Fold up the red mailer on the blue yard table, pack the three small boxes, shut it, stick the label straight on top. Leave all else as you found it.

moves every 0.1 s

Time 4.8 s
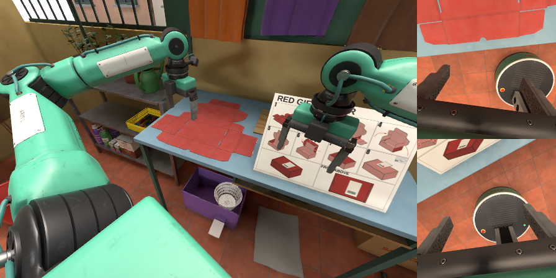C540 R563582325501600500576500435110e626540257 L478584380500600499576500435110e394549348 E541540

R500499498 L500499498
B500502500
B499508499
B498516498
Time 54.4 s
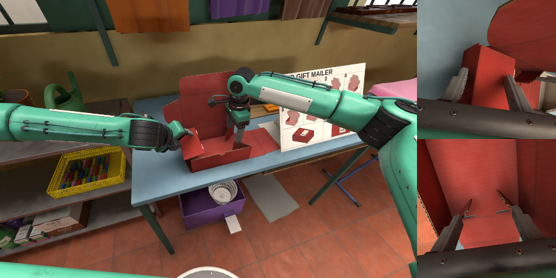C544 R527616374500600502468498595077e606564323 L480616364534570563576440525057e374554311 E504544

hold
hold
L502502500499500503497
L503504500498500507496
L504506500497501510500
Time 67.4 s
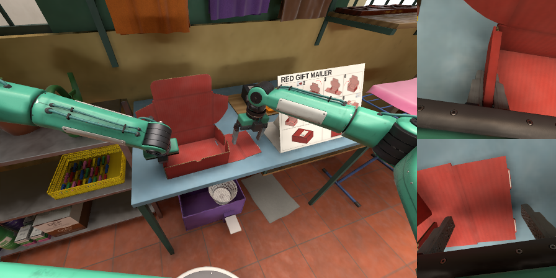C544 R542630377492600498595509529105e617572317 L458633357484588544595502530010e385543318 E504544

R495507506499498500500
R495509505
R496507501
R497505499
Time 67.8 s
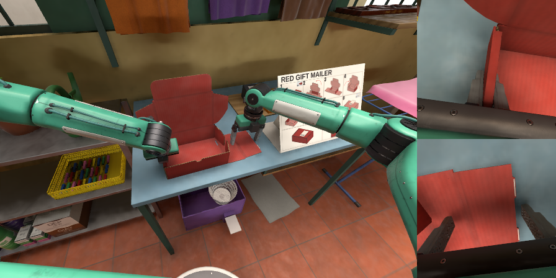C544 R540633379492600496595509531105e614574318 L458633356484588544595502530010e385543318 E504544

R496503498
R493502497
R491502496
R492502497
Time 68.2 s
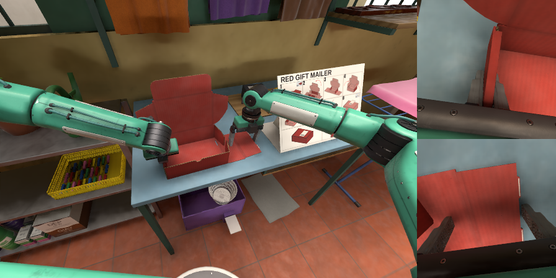C544 R538633378493600497595508531106e613574319 L458633357484588544595502530010e385543318 E504544

hold
R496501498
R496501498
R496501498
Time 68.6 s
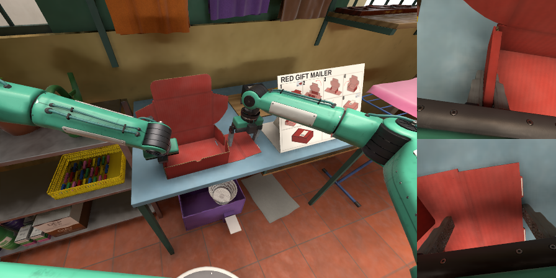C544 R538633378493600497595507531106e613574319 L458633357484588544595502530010e385543318 E504544

R494501497
R491500497
R491499496
R492498497
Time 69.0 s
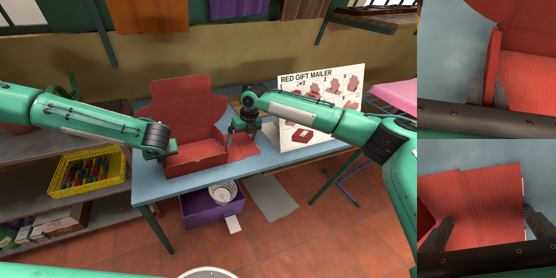C544 R537633378494600497595507531107e612574319 L457633356484588544595502530010e385543318 E504544

R494496497
R494495498
R494492498
R493489497
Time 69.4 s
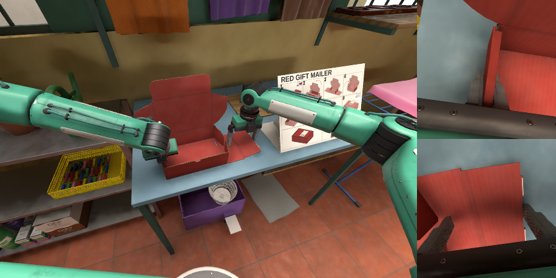C544 R537631378493600497595507531107e612573319 L457633356484588544595502530010e385543318 E504544

R492486497
R490485497
R489485496
R489486496499500504473
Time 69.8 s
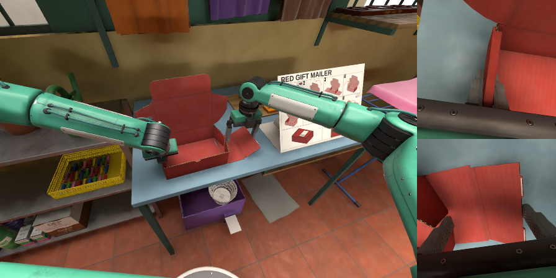C544 R535625377493600497595507531107e611571320 L457633356484588544595502530010e385543318 E504544

R494490498499500506500
R500494500498500507460
R504499501498499506472e507501496
R506500502498500506464e507502496
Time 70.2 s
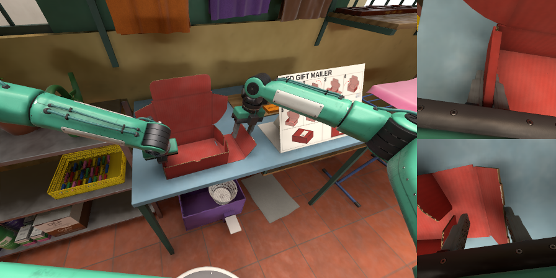C544 R536623378486599495594514531044e613570319 L457633356484588544595502530010e385543318 E504544

R506500502498500506500
R505501501498500506479
R502501500499500505500
R498502498499500505500
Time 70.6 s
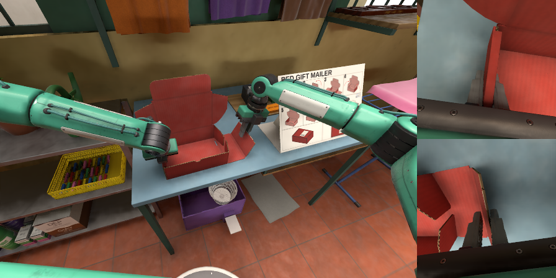C544 R537623378479598493593522531013e616572317 L457633356484588544595502530010e385543318 E504544

R492502497
R489502496
R487501496
R489502496500500500523
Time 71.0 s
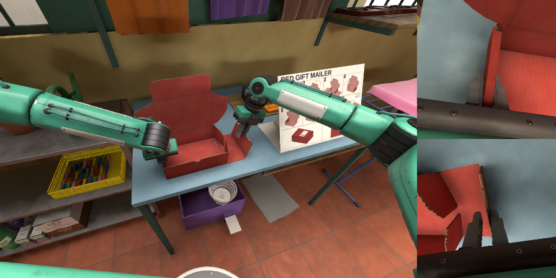C544 R534623377478597493592524530014e615573318 L457633357484588544595502530010e385543318 E504544

R495501498500500498500
R503497501501500496540
R511490503502500494540
R516487505503500493538
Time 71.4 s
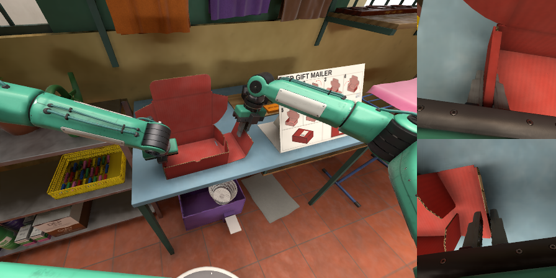C544 R536621378484599494594517531021e615571318 L458633356484588544595502530010e385543318 E504544

R519485508506501497500
R520485510510502501514
R517487510510502502500
R512491507507501502500
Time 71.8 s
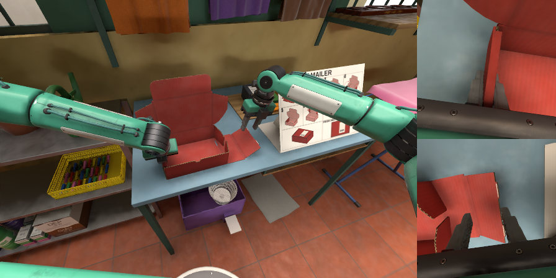C544 R543615382484598507594514531046e620568315 L457633357484588545595502530010e385543318 E504544

R506495504
R502498501501500501500
hold
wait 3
R500501500
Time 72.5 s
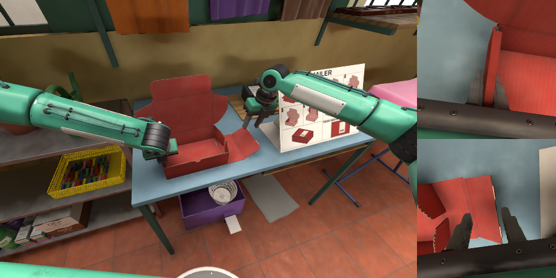C544 R544615382482598508594514531046e622568314 L458633356484588545595502530010e385543318 E504544

hold
hold
hold
R499500501503501501495 L500502501
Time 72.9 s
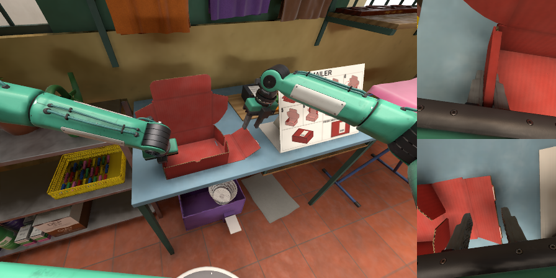C544 R544615382482598508594514531046e622568314 L458633356484588545595502530010e385543318 E504544

R497501502506501502486e504501497 L498498500
R496501502510501504500 L490497497
R496501503512502505491 L480498494
R495502503514503505500 L472499490e473514481
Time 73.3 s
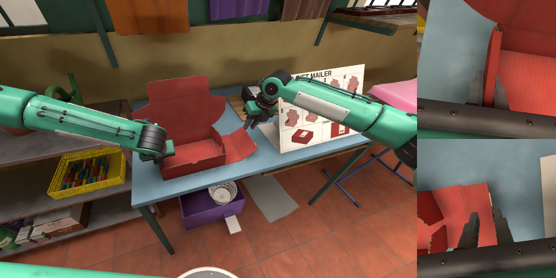C544 R543617383478595521594515531023e625570311 L454633355484588545595502530010e381543315 E504544

R494502505514503505491 L470499490e469517477
R493506504514503505500e509509492 L475503492
R494509504513502506500 L483506496
R495518502509501504500 L492506498
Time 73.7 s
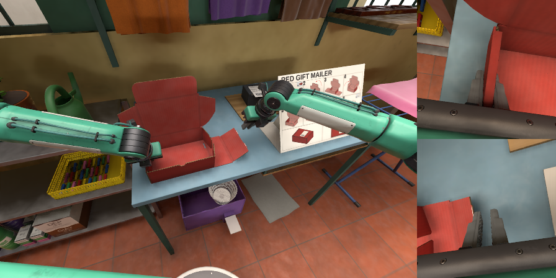C544 R540618386472587540594516530014e630573307 L444633352484588546595502530010e371547307 E504544

R496526500504501502500 L496505499
R496523499
R498516498
R499507499
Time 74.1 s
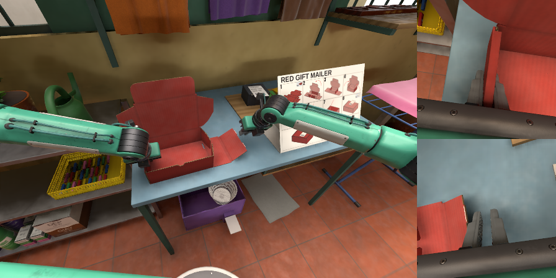C544 R539627386471585543594517530014e630579306 L444633352484588545595502530010e370547306 E504544

R499502499
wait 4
R499499499
hold
hold
hold
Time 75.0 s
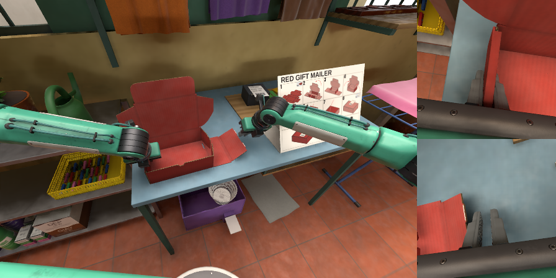C544 R538628386471585543594517530014e630579306 L444633352484588545595502530010e370547307 E504544

R489499499500499504503 Le501506501
R478499498498499508520
R470499495496499513500
R463499489495499516515
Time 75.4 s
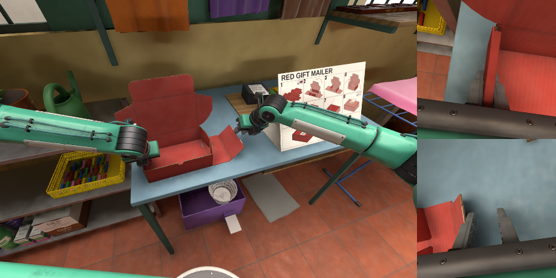C544 R531625385461583540591528530032e628581308 L443631352483588545595502530010e370547306 E504544

R469499490494500518500
R474501491494499518510
R477499492494499518500
R479491494494500518506
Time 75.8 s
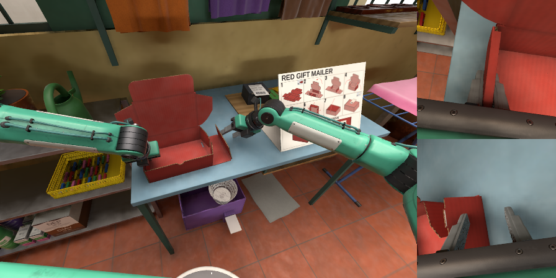C544 R521624381441573533580553527055e627588306 L443631352483588545595503531010e370546306 E504544

R475488492494500518500e495514499
R468486490495500517500e492512502
R460482487497500513500
R455480485498500507496
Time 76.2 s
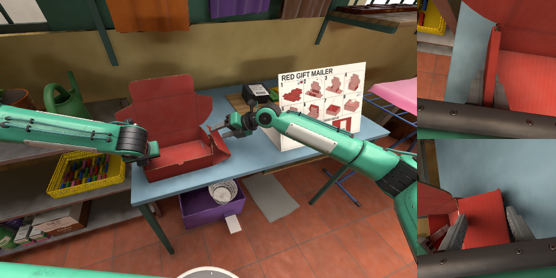C544 R509618378426560529567571523064e625593307 L443631352483588545595503531010e370547306 E504544

R456485483500499498500
R457498483501498493494
R468511487500499492500
R480519491498499493500
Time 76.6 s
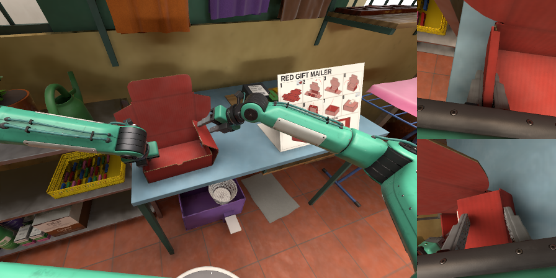C544 R497610374431565532572565525056e617587315 L443632352483588545595502530010e370547307 E504544

R490513498
R498500499500500499500
R501499499500500500500
hold
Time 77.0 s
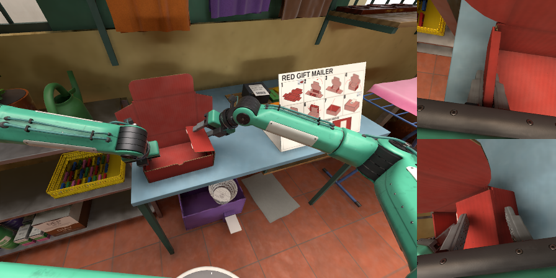C544 R494613372433567531574562525057e615587315 L443631352484588545595502530010e370546306 E504544

hold
hold
hold
R501500499
R501501499
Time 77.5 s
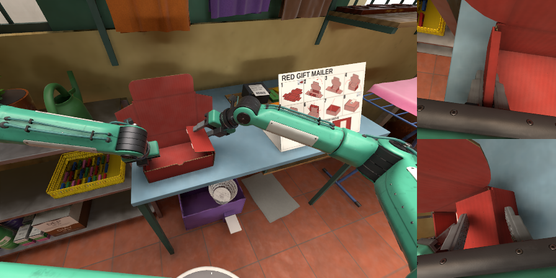C544 R494613373432567531574563525056e615587315 L443631352484588545595502530010e370547306 E504544

hold
hold
hold
R499502499501499496500
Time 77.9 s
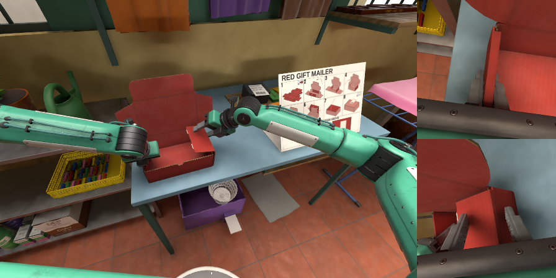C544 R494614372432567531574563525056e615587315 L443631352484588545595502530010e370547306 E504544

R497505499502499492495
R496508499504499487500
R497510499505499484490e483482513
R499512499506499483500
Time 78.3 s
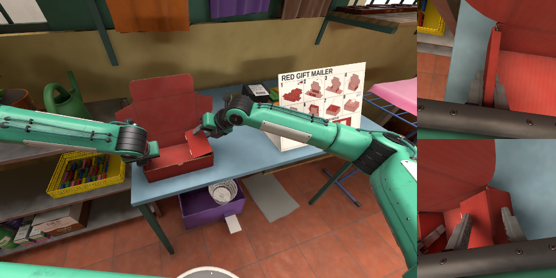C544 R493617372444576534583548529046e610582319 L443631352484588545595502530010e370547306 E504544

R499514499506500482490
R501514500506500482493
R500514500505500483490
R502513501505500484490
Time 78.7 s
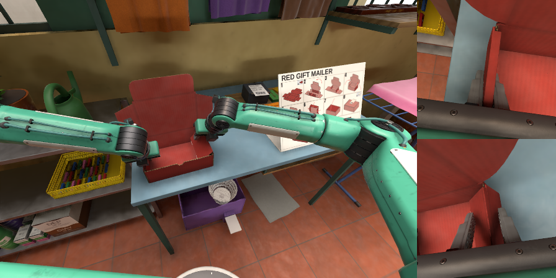C544 R494622372465584541592523532036e603576323 L443631352484588545595502530010e370547306 E504544

R505509501504500485488
R505506501503500488500
R505506500503500491490
R508507499502500494500
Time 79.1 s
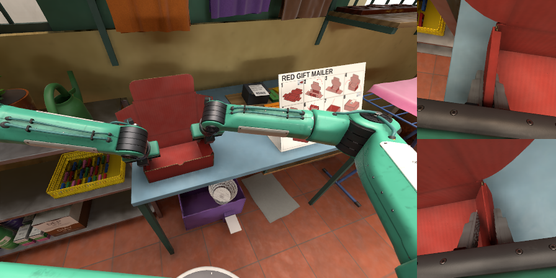C544 R495624373480586546594504533021e597573326 L443631352484588545595502530010e370547306 E504544

R509507497501500495490e501497500
R508507496500500497490e501496500
R505505497e500500500
hold
